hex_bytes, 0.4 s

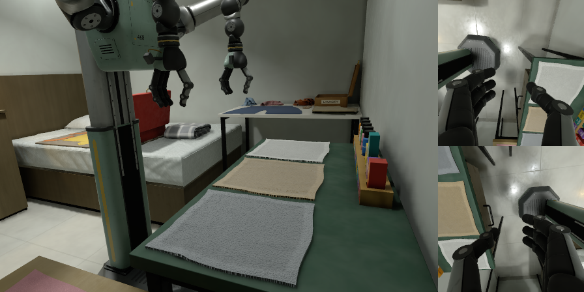R -134 69 808, 0 100 0, -90 0 43, 40, tips 0 -30 145, 23 28 147, 0 28 146, -23 28 147. L 69 68 1146, 0 100 -1, 91 0 -42, 54, tips 0 37 145, 23 -35 146, 0 -35 147, -23 -35 146. Base. Camera 1121, -1 25 97, 100 5 0

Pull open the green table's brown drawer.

7FB7FF7FF800800800AE68008008008008008008008008008008008008058008018008008009128008008008008008008008008008008008006988CA846
